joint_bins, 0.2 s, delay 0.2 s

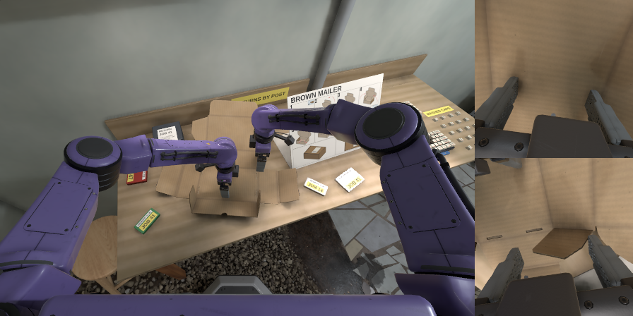R joints 98 8 44 64 -41 -65 -25, 582 -88 841, 0 0 -100, 100 -7 0, 90. L joints 81 13 63 74 -71 -70 -13, 508 41 775, 0 -1 -100, -100 9 0, 93. Torso joints 792. Base. Head 0 55. Camera 120 0 1498, 58 0 -82, 0 -100 0

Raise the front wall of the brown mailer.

133 137 129 148 117 131 114 205 128 128 128 128 128 128 128 255 128 128 128 128 128 128
